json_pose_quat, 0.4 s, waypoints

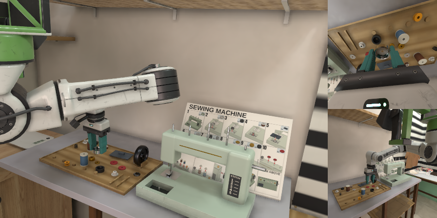R 735 196 99, 9 1 -100, -11 99 0, 42. Base. Camera 126 -556 540, 78 57 -27, 60 -79 6
{"arm": {"position": [0.735, 0.196, 0.099], "rotation": [0.045, -0.055, 0.997, 0.004], "gripper": 0.042}, "base": [0.000, 0.000, 0.000]}

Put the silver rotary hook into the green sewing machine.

{"arm": {"position": [0.748, 0.047, 0.111], "rotation": [0.045, -0.059, 0.997, 0.005], "gripper": 0.033}}
